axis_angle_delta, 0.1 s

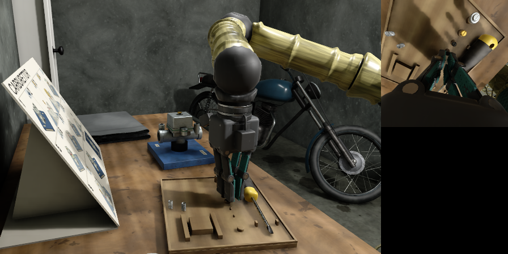R 617 55 859, 1 0 -100, -94 -35 -1, 8. Camera 746 655 1164, -8 -96 -28, -100 8 1

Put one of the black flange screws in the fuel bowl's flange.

position: 0.4 -1.2 2.6; rotation: 0.05 -0.06 1.00 0.7; gripper: 0.0
